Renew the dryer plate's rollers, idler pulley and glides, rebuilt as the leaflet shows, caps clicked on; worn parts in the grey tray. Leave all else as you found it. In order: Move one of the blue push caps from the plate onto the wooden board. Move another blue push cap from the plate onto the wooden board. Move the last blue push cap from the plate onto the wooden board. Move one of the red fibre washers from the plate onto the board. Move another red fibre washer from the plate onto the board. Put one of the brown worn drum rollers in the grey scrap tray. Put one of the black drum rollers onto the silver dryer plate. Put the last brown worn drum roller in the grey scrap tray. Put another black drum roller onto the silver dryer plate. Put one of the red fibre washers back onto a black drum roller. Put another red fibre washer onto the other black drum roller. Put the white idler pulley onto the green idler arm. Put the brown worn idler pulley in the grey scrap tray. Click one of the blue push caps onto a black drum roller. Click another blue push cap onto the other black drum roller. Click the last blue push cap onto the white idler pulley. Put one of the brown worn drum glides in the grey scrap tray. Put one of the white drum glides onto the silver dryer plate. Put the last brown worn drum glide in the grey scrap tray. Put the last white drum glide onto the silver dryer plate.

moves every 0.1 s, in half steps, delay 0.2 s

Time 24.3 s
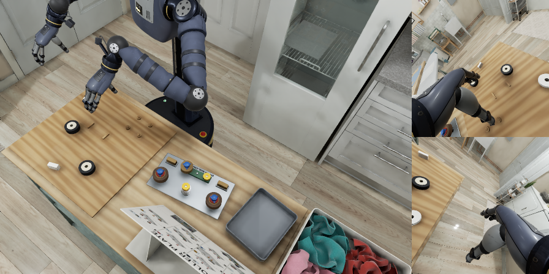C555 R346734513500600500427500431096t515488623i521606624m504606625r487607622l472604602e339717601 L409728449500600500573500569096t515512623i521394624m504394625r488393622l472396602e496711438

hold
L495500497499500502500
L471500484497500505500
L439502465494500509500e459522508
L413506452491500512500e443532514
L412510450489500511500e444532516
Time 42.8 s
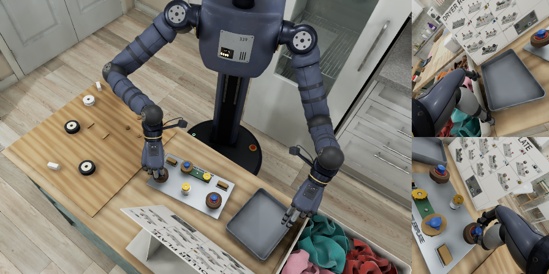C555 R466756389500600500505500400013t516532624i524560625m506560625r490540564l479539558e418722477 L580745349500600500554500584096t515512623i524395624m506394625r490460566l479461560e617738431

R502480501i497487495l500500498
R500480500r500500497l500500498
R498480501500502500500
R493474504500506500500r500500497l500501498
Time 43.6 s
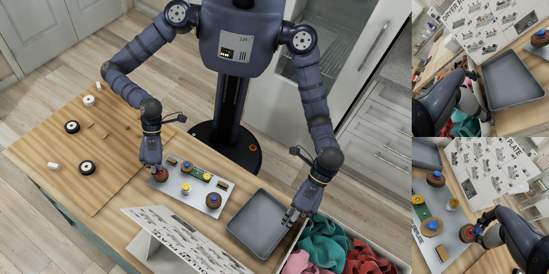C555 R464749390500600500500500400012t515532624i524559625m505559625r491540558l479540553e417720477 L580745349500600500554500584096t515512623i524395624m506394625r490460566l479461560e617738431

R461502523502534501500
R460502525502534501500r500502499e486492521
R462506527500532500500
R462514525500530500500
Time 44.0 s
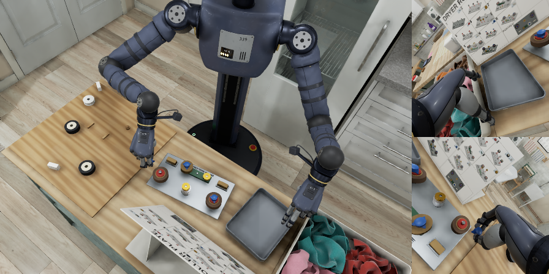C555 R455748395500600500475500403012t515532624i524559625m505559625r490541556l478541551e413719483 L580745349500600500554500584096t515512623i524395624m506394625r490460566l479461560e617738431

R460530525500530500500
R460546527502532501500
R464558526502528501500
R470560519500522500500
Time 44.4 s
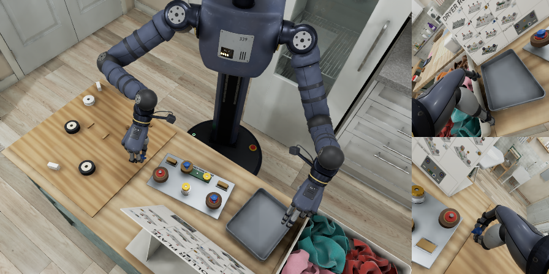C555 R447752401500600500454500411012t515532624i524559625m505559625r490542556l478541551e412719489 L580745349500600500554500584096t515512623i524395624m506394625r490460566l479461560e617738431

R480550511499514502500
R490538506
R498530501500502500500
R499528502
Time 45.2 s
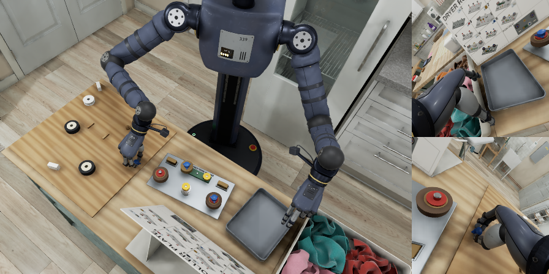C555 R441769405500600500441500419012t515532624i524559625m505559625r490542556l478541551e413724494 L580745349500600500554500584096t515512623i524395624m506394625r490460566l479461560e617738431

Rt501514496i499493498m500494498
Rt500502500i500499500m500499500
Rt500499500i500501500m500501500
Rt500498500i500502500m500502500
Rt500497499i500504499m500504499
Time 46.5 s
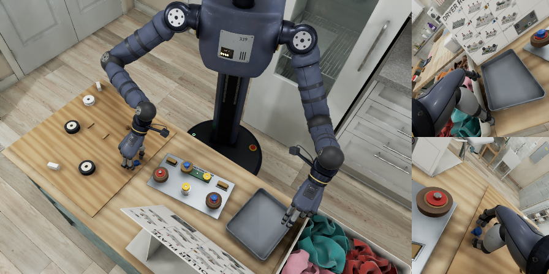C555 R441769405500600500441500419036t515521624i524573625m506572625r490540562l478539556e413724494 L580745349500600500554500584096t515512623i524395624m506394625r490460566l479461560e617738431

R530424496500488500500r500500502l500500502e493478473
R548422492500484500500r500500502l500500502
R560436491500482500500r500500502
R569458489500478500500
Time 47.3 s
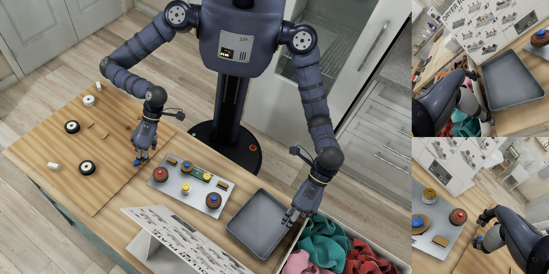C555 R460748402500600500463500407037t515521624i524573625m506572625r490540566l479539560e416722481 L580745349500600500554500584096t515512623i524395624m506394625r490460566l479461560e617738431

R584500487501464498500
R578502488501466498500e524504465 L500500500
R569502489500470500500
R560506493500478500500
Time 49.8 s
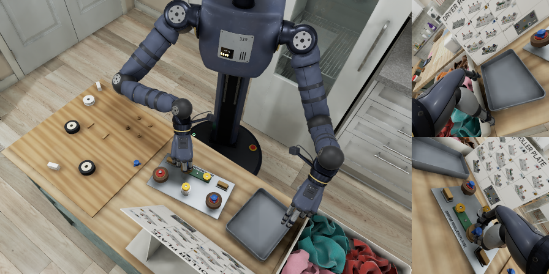C555 R491758397500600500505500400017t515529624i524559626m506563625r490540566l479539560e427729470 L580745349500600500554500584096t515512623i524395624m506394625r490460566l479461560e617738431

R500486500i499495498m500494498r500500497
R500482500t500513496i499493497m499492497r500500497l501500497
R500476500t501515496i498491497m499491497
R497474503t501515495r500500497
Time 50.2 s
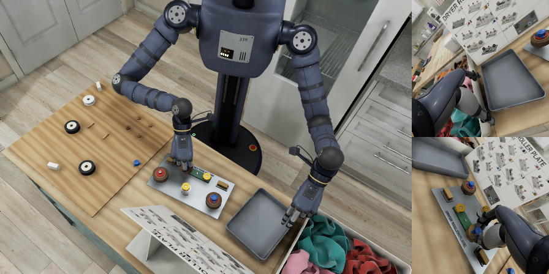C555 R490757397500600500505500400014t516532624i524560625m507561625r490540563l479539557e427728470 L579745349500600500554500584096t515512623i524395624m506394625r490460566l479461560e617738431

R488470505500502500500r500500497l500500498
R462472517500506500500l500500498
R436476529500510500500i499492497m500493496r500501498
R417486538500516500500l500501499e445472560
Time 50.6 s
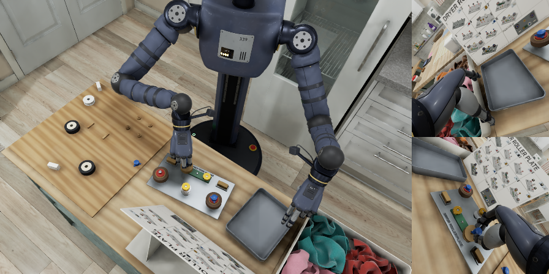C555 R489750398500600500504500400013t515532624i523560625m506560625r491540559l479539554e424726471 L580745349500600500554500584096t515512623i524395624m506394625r490460566l479461560e617738431

R408494542500520500500
R406500543502522501500r499501499l500501499
R408510544502520501500
R413528539500516500500
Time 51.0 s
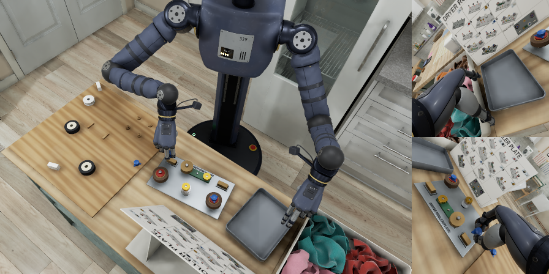C555 R471748406500600500491500400013t515532624i524559625m506560625r491541558l479540552e413720485 L579745349500600500554500584096t515512623i524395624m506394625r490460566l479461560e617738431

R425548534500512500500t501515495i499493498r500501499l500501499
R443560526500510500500
R460564518500508500500
R479556509m500492497r500501499
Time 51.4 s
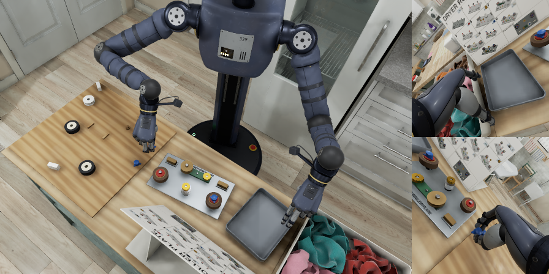C555 R454755414500600500480500402013t515532624i524560625m506560625r490542557l478541551e406714502 L579745349500600500554500584096t515512623i524395624m506394625r490460566l479461560e617738431

R491542504502502501500
R498532501
R499528502
R500516500
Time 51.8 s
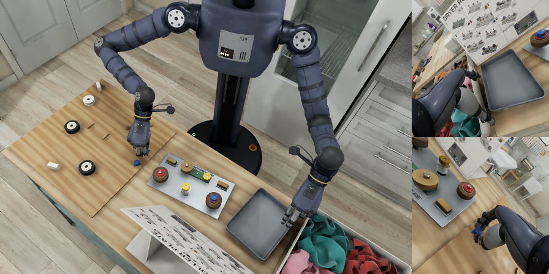C555 R449766416500600501477501403013t515532624i524560625m506560625r490542556l478541551e407715505 L580745349500600500554500584096t515512623i524395624m506394625r490460566l479461560e617738431

hold
hold
Rt500511497i499495498m500494497
Rt500504499i500498499m500498499
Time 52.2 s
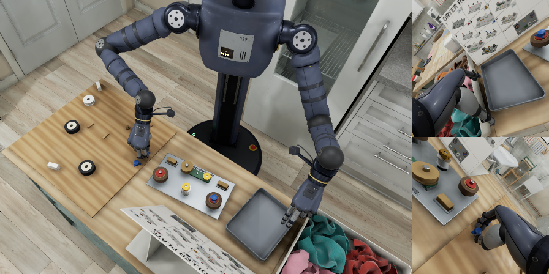C555 R449769416500600501477501403013t515532624i524560625m506560625r490542556l478541551e407716506 L580745349500600500554500584096t515512623i524395624m506394625r490460566l479461560e617738431

Rt500499500i500501500m500501500
Rt500498500i500502500m500502500
Rt500497500i500504500m500503500
Rt500496500i500505500m500504500
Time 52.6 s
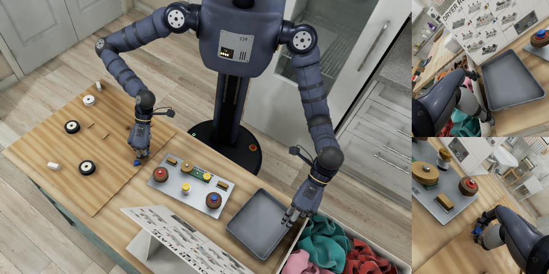C555 R449769416500600501477501403016t515530624i524560625m506561625r490542556l478541551e407716506 L579745349500600500554500584096t515512623i524395624m506394625r490460566l479461560e617738431

Rt500491500i500511500m500510500r500500503l500500503
Rt500493500r500499504l500499503
Rr500498507l501498506
Rr500499504l500499503
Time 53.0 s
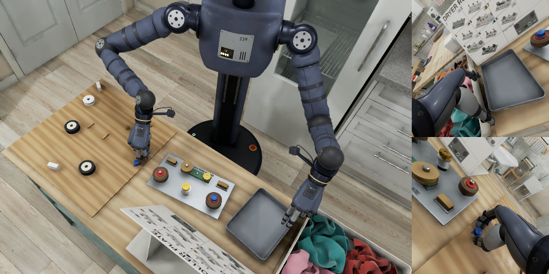C555 R449769416500600501477501403030t515524624i524569625m506569625r490542557l478541552e407716506 L580745349500600500554500584096t515512623i524395624m506394625r490460566l479461560e617738431

R500496500r500500504
R502478499r500500502l500500502
R507454496r500500502
R518430486498498499500r500500502e495486472
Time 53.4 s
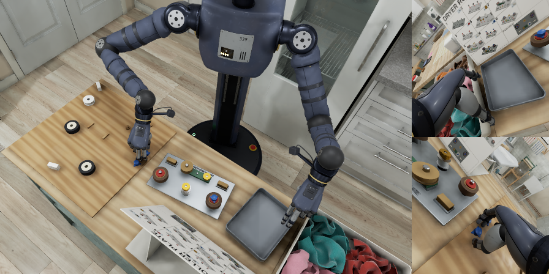C555 R449768416500600501477501403036t514521624i524573625m506572625r490541563l478540556e407716505 L579745349500600500554500584096t515512623i524395624m506394625r490460566l479461560e617738431

R529418477500496500500r500500502l500500502
R547428463500494500500
R565448451500492500500r500499501
R576470442500492500500
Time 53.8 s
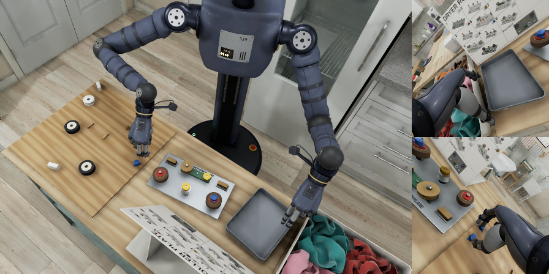C555 R454753412500600500479500402037t514521624i524573625m506572625r490541566l478540559e408715496 L579745349500600500554500584096t515512623i524395624m506394625r490460566l479461560e617738431

R579486436500490500500
R581496437500490500500
R581498437500490500500
R581500437500490500500e561508419
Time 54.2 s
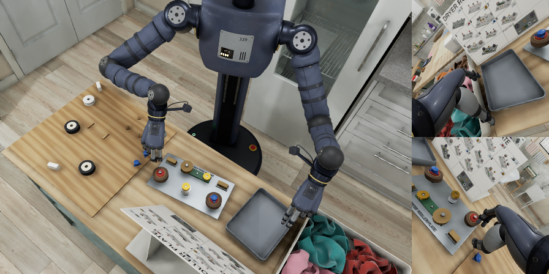C555 R470748400500600500486500401037t514521624i524573625m506572625r490540566l478540559e419722476 L580745349500600500554500584096t515512623i524395624m506394625r490460566l479461560e617738431

R582500435498490499500
R582498435498490499500
R581498437500490500500
R581498437500490500500
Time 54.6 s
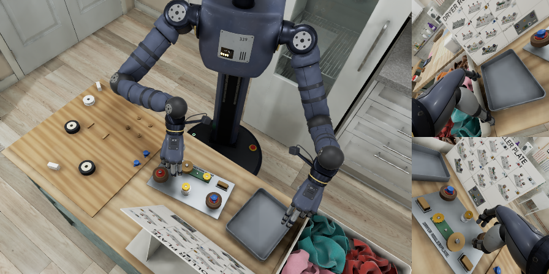C555 R487748386500600500493500400037t514521624i524573625m506572625r490540566l478540559e433724459 L579745349500600500554500584096t515512623i524395624m506394625r490460566l479461560e617738431

R581498437498490499500
R581500439498490499500
R575500443498490499500
R555508457
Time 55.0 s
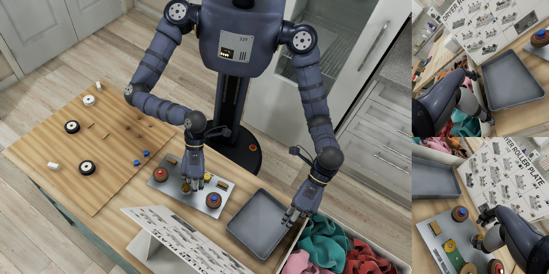C555 R503747374500600501500501400037t514521624i524573625m506572625r490540566l478540559e444723449 L580745349500600500554500584096t515512623i524395624m506394625r490460566l479461560e617738431

R534516474498496499500e529494485
R513516489
R503508497
R498504499
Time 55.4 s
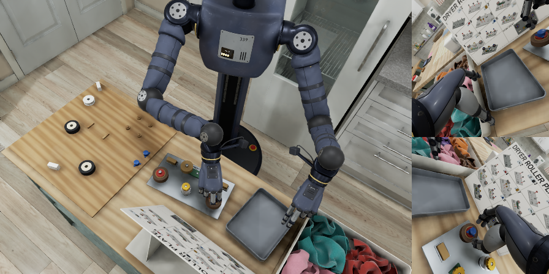C555 R516750364500600501506501400037t514521624i524573625m506572625r490540566l478540559e457720442 L580745349500600500554500584096t515512623i524395624m506394625r490460566l479461560e617738431

hold
hold
R498514499t501504500i499496500m500496500
R498526499
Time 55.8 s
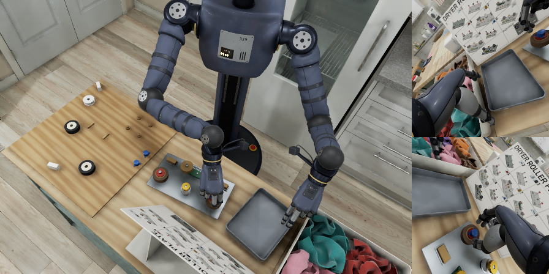C555 R516750364500600500505500400037t514521624i524573625m506572625r490540566l478540559e456720442 L580745349500600500554500584096t515512623i524395624m506394625r490460566l479461560e617738431

R498528499t500504500m500496500
R500522500t500503500i500496500m500496500
R500514500t500503500m500496500
R500508500t500503500i500496500m500496500
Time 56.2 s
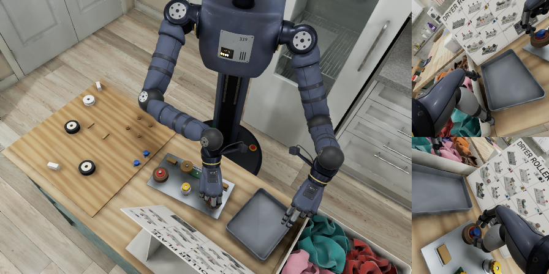C555 R515755363500600500505500400028t515525624i523569625m506568625r490540566l478540559e457723443 L579745349500600500554500584096t515512623i524395624m506394625r490460566l479461560e617738431

Rt500503500i500496500m500496500
Rt500503500i500496500m500496500
Rt500503500i500496500m500496500
Rt500504500i500496500m500501500
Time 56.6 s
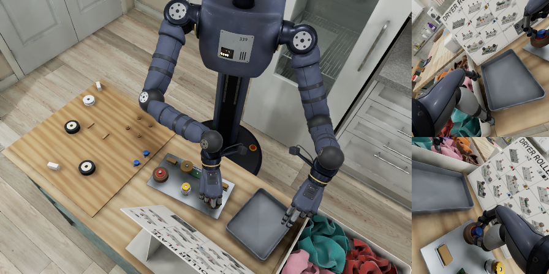C555 R515757363500600500505500400020t515528624i523564625m506563625r490540566l478540559e457723444 L580745349500600500554500584096t515512623i524395624m506394625r490460566l479461560e617738431

Rt500499500i500496500
Ri500496500
R500498500i500495500
R499494502t500508498i499497499m500497499r500500499
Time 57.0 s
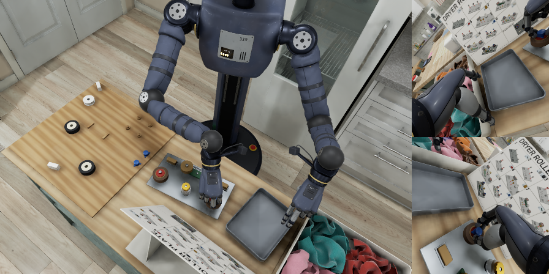C555 R515757363500600500505500400018t515529624i524560625m506563625r490540566l478540559e457723444 L580745349500600500554500584096t515512623i524395624m506394625r490460566l479461560e617738431

R499490502t501513497i499496498m500495498r500500497l501500497
R499488502
R500482500t501511497i499493497m500496498r500500497
R498476499t501512497i498491497m500495499r500500497l501500498
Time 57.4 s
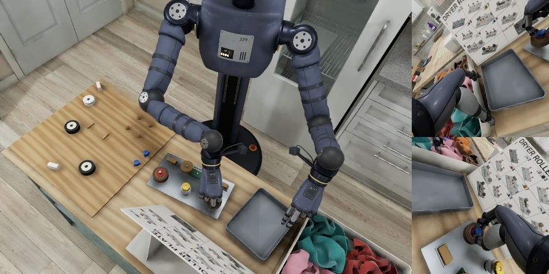C555 R515756363500600501505501400014t515531624i524561626m506561624r490540564l479540558e457723443 L580745349500600500554500584096t515512623i524395624m506394625r490460566l479461560e617738431

R494466500498502499500t501515495i498490496m500494498r500500497l501500498
R481468507500504500500t501510497i499496499m500497499r500500497l500500498
R456478517500512500500t500506498i500498500m500497499r500500497l500500498
R429488527500518500500t499492504i501504503m500502503r500500505l500499505
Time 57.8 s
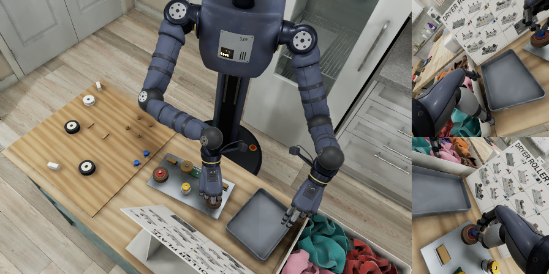C555 R515751363500600500505500400000t516542621i522553623m506557623r490540561l479540555e456721443 L580745349500600500554500584096t515512623i524395624m506394625r490460566l479461560e617738431

R408496534502524501500t499494504i501501502m500500503e437504533
R399498537502528501500t499496503i501499501m500499502
R413500533500526500500t500503501i501495500m500496500
R454500517t500505500i500495500m500495500
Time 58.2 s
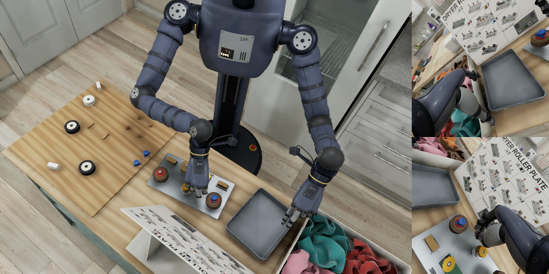C555 R498748369500600500490500401004t515537624i523556626m506557625r491540565l479539559e443722450 L579745349500600500554500584096t515512623i524395624m506394625r490460566l479461560e617738431

R489500503502504501500t500505500m500496500
Rt501510497i498495498m500496498r499501499l500501499
Rt502519493i497491496m499492496r500500497l500500497
Ri498491496r500500497l501500497
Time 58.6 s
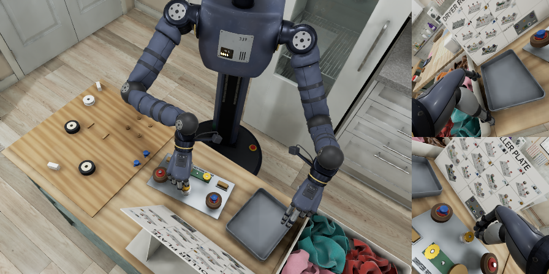C555 R490748373500600500481500402000t515541625i524551626m506552625r491540566l479539560e440723452 L579745349500600500554500584096t515512623i524395624m506394625r490460566l479461560e617738431

Rt501509497i499495499m500496499r500500498l501500498
R511500497500498500500t501504498i500498499m500500499
R534500488500494500500t501491500i502510501m501510500r500500501l500500501
R557498480500488500500t500480500i502518500m500519500r500500502l500500502
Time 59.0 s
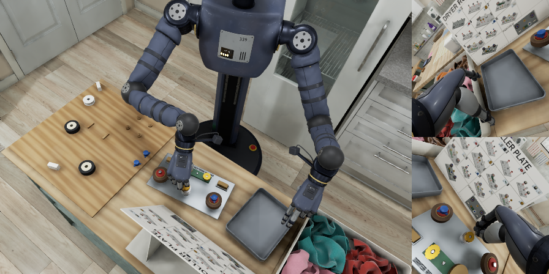C555 R490748373500600500481500402000t515544624i524551626m506551625r490540563l479539557e440723452 L579745349500600500554500584096t515512623i524395624m506394625r490460566l479461560e617738431

R573498474500478500500t500478501i501519501m501520501
R580498472500474500500i500516499r500500502l500500502
R582498472500476500500i498508499
R566504476498482499500
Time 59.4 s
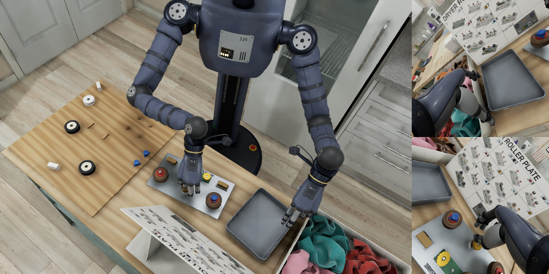C555 R503748368500600501493501400028t515525625i525567626m506570625r490540565l479539558e450722446 L580745349500600500554500584096t515512623i524395624m506394625r490460566l479461560e617738431

R543514487498488499500
R520516495
R507510498
R500506500
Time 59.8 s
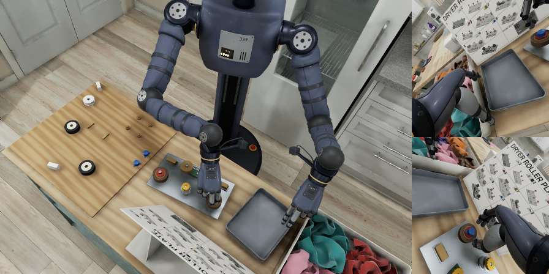C555 R515750364500600500504500400037t514520625i524573625m507573625r490540566l479539559e457721442 L580745349500600500554500584096t515512623i524395624m506394625r490460566l479461560e617738431

R498502501500500500500
hold
hold
R500502500t501503500m500499500
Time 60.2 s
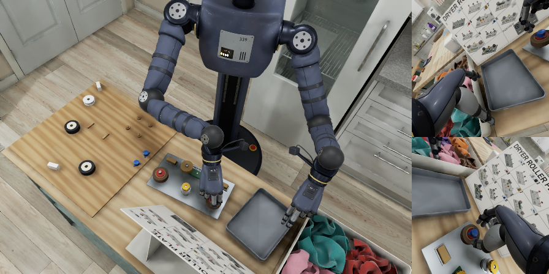C555 R515751364500600500505500400037t514520625i524573625m507573625r490540566l479539559e457721442 L580745349500600500554500584096t515512623i524395624m506394625r490460566l479461560e617738431

R500512500t501507500i500495500m500495500
R500524500
R500526500t500506500m500495500e497504503
R500520500t500506500i500495500m500495500
R500512500i500495500m500495500
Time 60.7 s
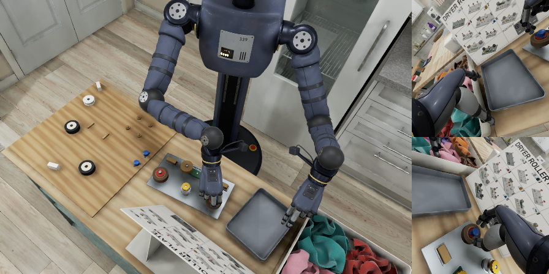C555 R515754364500600500505500400027t516526625i524569625m507568625r490540566l479539559e457723443 L580745349500600500554500584096t515512623i524395624m506394625r490460566l479461560e617738431

R500508500t500505500m500495500
Rt500501500i500495500m500495500
Rt500500499i500495500m500495500
Ri500495500m500499500
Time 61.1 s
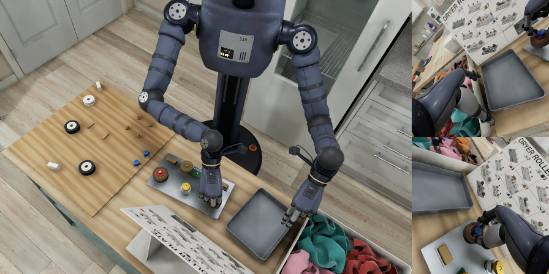C555 R515756363500600500505500400018t515531625i524564625m507563625r490540566l479539559e457723443 L580745349500600500554500584096t515512623i524395624m506394625r490460566l479461560e617738431

Ri500494500
Rt500511498i499496499m499495498
Rt503528490i498489495m499487494r500501498l500500498
Rt504534485i497485493m499484492r500500497
